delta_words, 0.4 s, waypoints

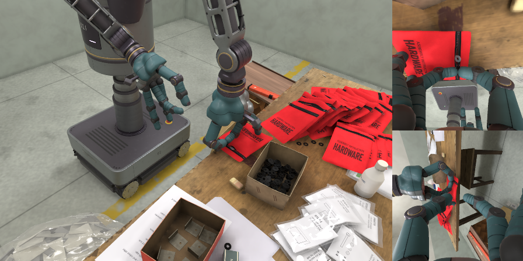R -26 602 851, 69 47 -55, -36 88 29, 29, tips 0 -30 232, 37 164 207, 0 28 235, -37 164 206. L 142 681 732, 6 100 5, -75 7 -66, 0, tips 0 16 209, 37 -138 225, 0 -12 211, -37 -136 227. Camera 691, 3 65 76, 100 -5 0

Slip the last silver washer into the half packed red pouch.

R right 1 down 1 tipaway 0 open 1t500500500m500500499 L up 13 tipaway 0 close 1t500496497i500513506m500507497r500508504
